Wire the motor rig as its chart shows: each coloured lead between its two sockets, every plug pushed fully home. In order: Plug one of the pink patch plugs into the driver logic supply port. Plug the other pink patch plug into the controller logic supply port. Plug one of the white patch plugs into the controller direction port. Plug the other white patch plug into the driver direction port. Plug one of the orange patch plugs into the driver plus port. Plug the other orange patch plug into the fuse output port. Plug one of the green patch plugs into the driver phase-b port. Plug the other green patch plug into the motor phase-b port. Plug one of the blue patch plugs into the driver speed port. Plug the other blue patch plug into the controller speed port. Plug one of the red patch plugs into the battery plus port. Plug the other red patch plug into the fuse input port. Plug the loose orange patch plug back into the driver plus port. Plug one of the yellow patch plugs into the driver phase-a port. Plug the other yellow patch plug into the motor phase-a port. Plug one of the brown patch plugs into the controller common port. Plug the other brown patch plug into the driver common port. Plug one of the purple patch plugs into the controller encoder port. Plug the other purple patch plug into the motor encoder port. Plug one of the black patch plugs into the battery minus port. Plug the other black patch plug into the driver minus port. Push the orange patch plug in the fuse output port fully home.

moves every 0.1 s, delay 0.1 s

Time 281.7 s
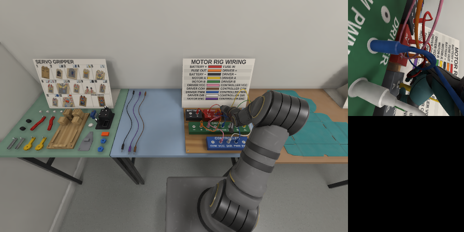C552 R583657386555570546436500577010t515524590i514555592m505537564e561559302 E500552

hold
hold
hold
Rm500499500
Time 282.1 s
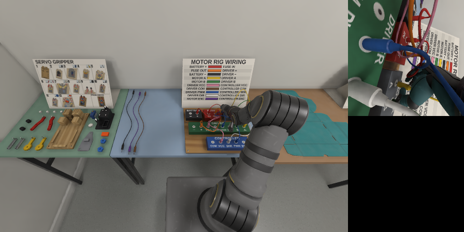C552 R583656386555570545437500577010t515524590i515555592m505537566e561559301 E500552

Rt500502500i500497500m500499498
Rt500505500i501495500m500499497
Ri501495500m500500497
Rt500499500i501495500
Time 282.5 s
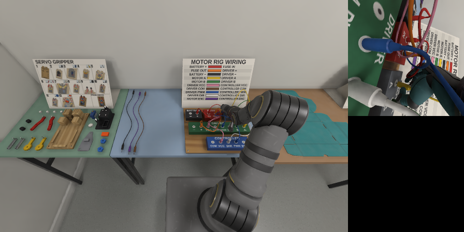C552 R584656386555570545437500577007t515525591i515552592m505537564e561559301 E500552

Ri500495500
Ri500495500
Ri500495500
Ri501495499
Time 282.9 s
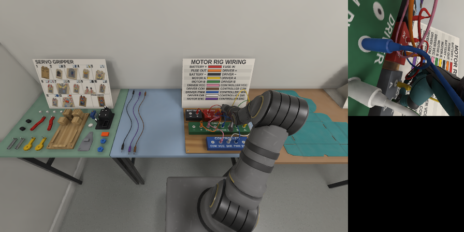C552 R583656386555570545437500577006t515524591i515547592m505537563e561559301 E500552

Rt500501500i500499499
Rt501509497i502493495m500500498
Rt502516493i503487490m500500497
Rt502520490i504483487
Ri503482487m500500497
Rt502519490
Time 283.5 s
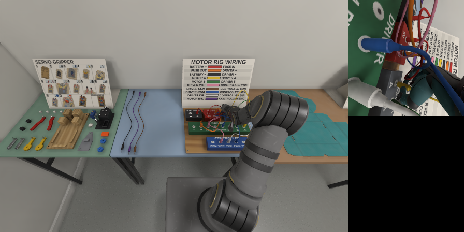C552 R583657386555570545437500577003t515526590i516545592m505538561e561559301 E500552

Rm500500497
Rt502519489i504481486
Rm500500497
hold
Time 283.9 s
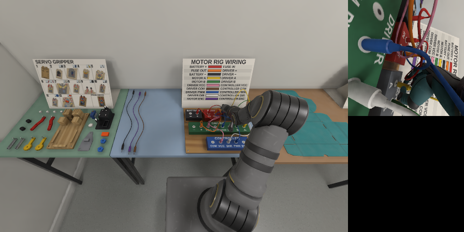C552 R583656386555570545437500577002t515527590i516546592m505538558e561559301 E500552

hold
R502503500t502520489i504480485m500500498
R502507500
R502512500
R502516500m500500498
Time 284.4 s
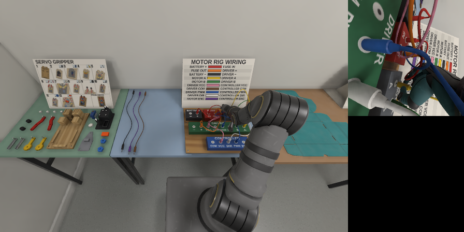C552 R583656386555570545436500577002t514527591i516546593m505538555e561559302 E500552

R501516499
R502514500
hold
hold
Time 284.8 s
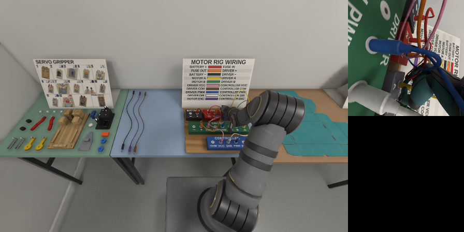C552 R583659386555570546436499577001t512528590i516546593m505538553e561560303 E500552

hold
R502507500498498500500t505517491i504482487
R502505500498496500500t504508496i502493493m500499504
R502503500499494500500t503498501i500506498m500498507
R501502500499494500500t502494501i499511499m500500505
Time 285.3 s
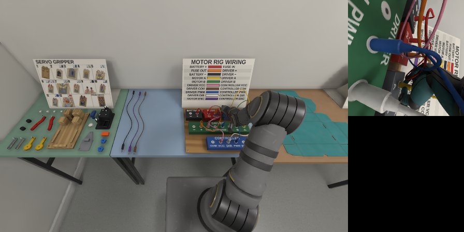C552 R582661385554570546436500576001t513528589i516547592m505537555e560563301 E500552

R501500500500497500500t501493502i498511500m500500505
R501499501500501500500t501494501i498508501m500500504
R501499501500505500500t500498500i499502500m500500504
R500498501500506500500m500501505
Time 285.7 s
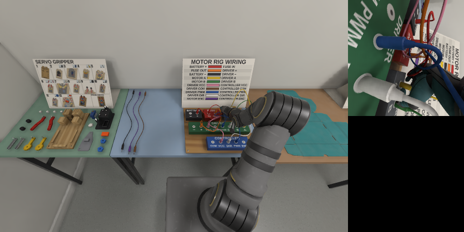C552 R583659386553570548433500574013t514521591i514558592m505536559e562560302 E500552

R497495499m500501505
R493488496m500501506
R489475492m500501505
R483462487499500501500m500500501
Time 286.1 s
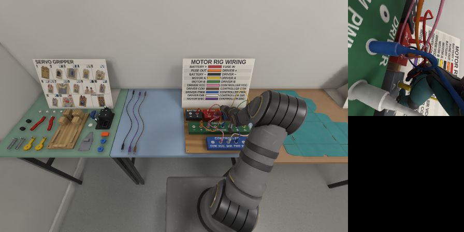C552 R583657385555570545436500577013t514522590i514557591m505537563e560559302 E500552

R473449485498495505500m500500499
R463445482497489509500
R450452479496484513500m500500498
R439465475495481515500
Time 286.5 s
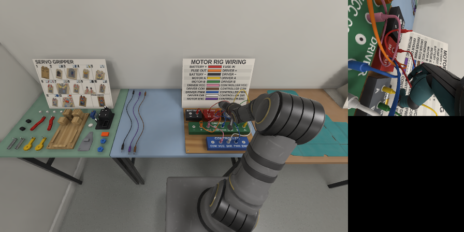C552 R573642380548574547432497573013t514522590i514557591m505537564e556548286 E500552

R429478473493479518500
R423486472491479520500
R421490471489479522500
R420492471487479523500
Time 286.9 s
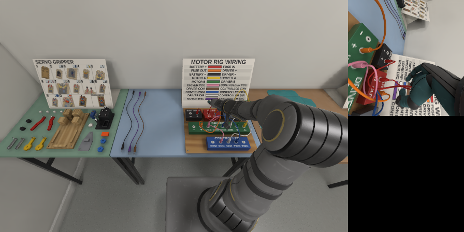C552 R551634372523583550419488558013t514522590i514557591m505537563e551545278 E500552

R420493471485480522500
R419494471482481521500
R419497472480483519500
R419501473477484517500
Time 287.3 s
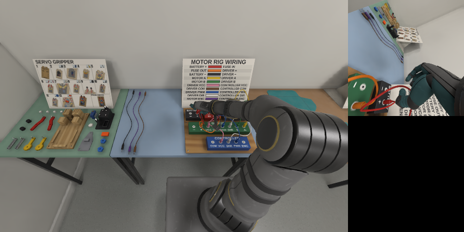C552 R529633364497591541414477545013t514522590i514557591m505537563e548544277 E500552

R419506474475485513500
R419511475474485509500
R419514475473485505500e501514539
R420517476473485501500e496519545
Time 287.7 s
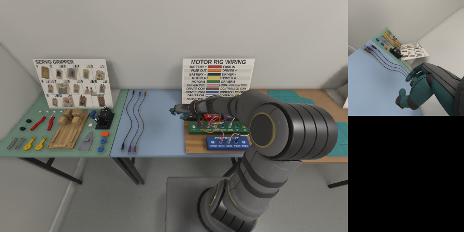C552 R503634355478596515411474536013t514522590i514557591m505537563e547545282 E500552

R420518476473484498500
R420520476473483496500
R421523476475483494500
R424528476476482493500
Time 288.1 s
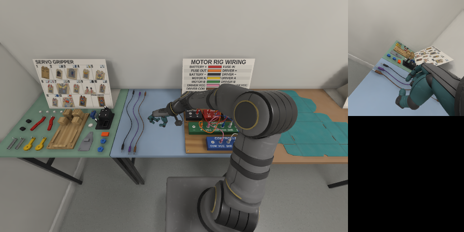C552 R475640346480596478404485525013t514522590i514557591m505537563e542555301 E500552

R432539476479483492500
R443551477481483493500
R462559481486487494500e454554529
R479559486491491496500e462546519
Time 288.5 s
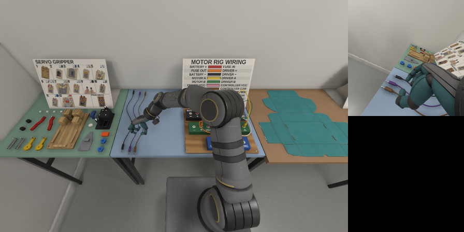C552 R456650338492590456401496510013t514522590i514557591m505537563e530566311 E500552

R492549491495495498500e474533511
R498535494
R500521497
hold
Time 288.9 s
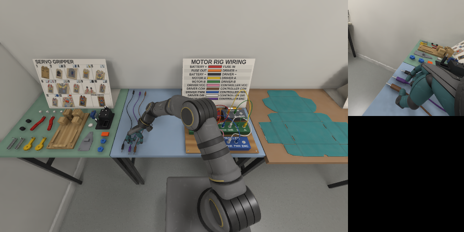C552 R451667334500585448400501501013t514522590i514557591m505537563e520580317 E500552

hold
hold
hold
R503501492
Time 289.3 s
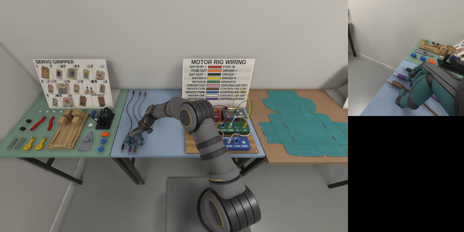C552 R451669334500586448400501502013t514522590i514557591m505537563e519580317 E500552

R504503486
R505504486
R505504491
R507504497
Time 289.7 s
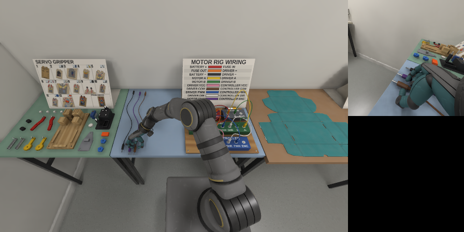C552 R452670330500586448400500502013t514522590i514557591m505537563e520579317 E500552

R509503499
R510505500
R509506499
R506507499
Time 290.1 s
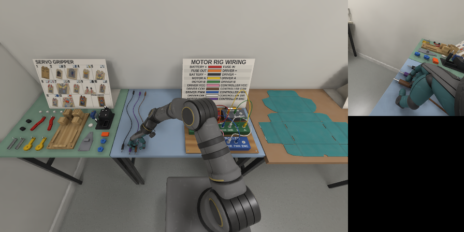C552 R454671330499586448400500502013t514522590i514557591m505537563e521578317 E500552

R503506500
hold
hold
hold
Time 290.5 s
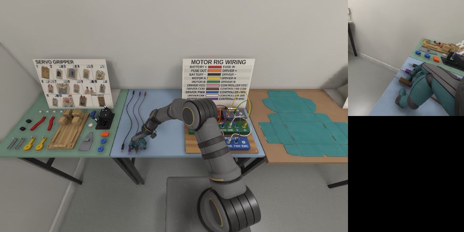C552 R455673330499586448400500502013t515522590i514557591m505537562e521579317 E500552

Rt500503501i500498501
Rt500505501i500496501
Rt500505500
Ri501495500
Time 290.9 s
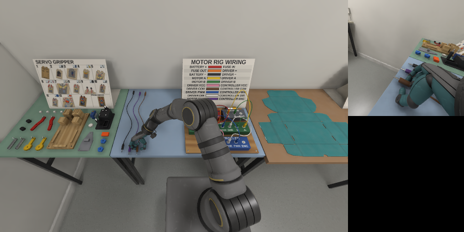C552 R454673330499586448400500502009t515524591i515555591m505537562e521579317 E500552

Ri500501500
hold
Rt499502500
hold
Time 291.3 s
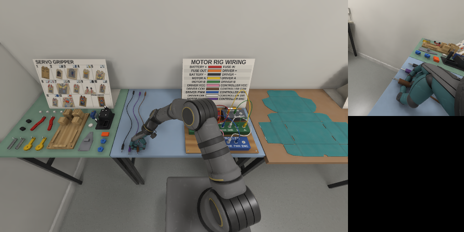C552 R455673330499586448400500502005t515527590i515554591m505537562e521579317 E500552

Rt499502501
Rt499503501
hold
hold
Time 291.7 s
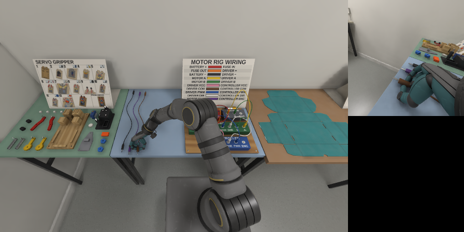C552 R455673330499586448400500502003t516530590i515554591m505537562e521579317 E500552

Rt499502500
Rt499502500
hold
Rt499498500
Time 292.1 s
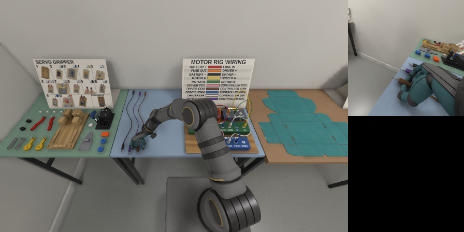C552 R455673330499586448400500502002t516531590i515554591m505537562e521579317 E500552

Rt499501498i500497499m500500499
Rt500505497i501494498m500500497
R500501500t500507496i501492497
R501497500m500500497
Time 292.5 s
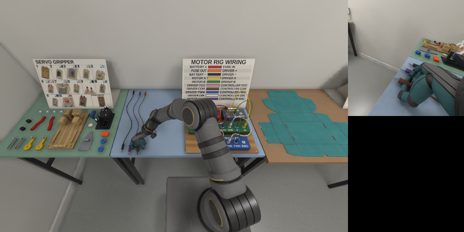C552 R455673330499586448400500502000t516532589i515552590m505537560e521579317 E500552

R501491500t500507497m500500497
R501483500i501494498
R501477500t500504499i500496499m500500497
R501480500t500501500i500498500
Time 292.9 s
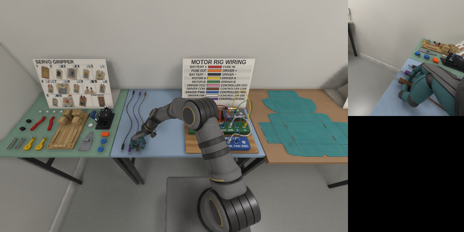C552 R455669330499586448400500502000t515532589i515552590m505537557e522577316 E500552

Rm500500498
Rm500500498
Rt501503499i501497499
hold
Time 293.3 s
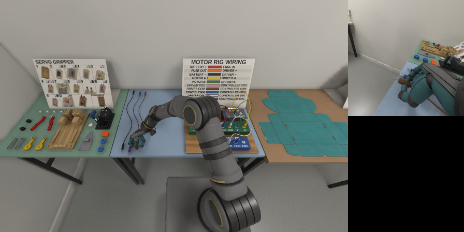C552 R455666330500586448400501502001t515531590i515552591m505537554e522575315 E500552

hold
Rt500506498i500495498
R500500499t501508496i501493496m500501499e486497492
Re474495485
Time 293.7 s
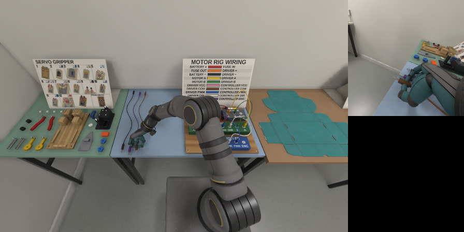C552 R455666330500586448400500502000t515532590i515552591m505537554e522575315 E500552

Ri502492496e465495479
Ri501493497e463497477
Re462500475
R501499501e462504474
